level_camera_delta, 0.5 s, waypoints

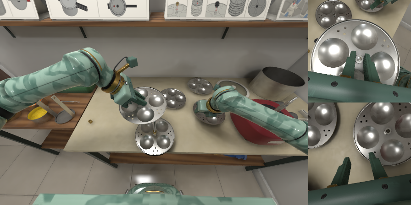R 254 458 322, 0 92 39, 100 3 -7, 40. L -46 304 265, 56 81 19, 32 1 -95, 17. Base. Camera 542, 0 77 64, 100 0 0

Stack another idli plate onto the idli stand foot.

R564507534497542499500 L546514438500525500483 B500501500
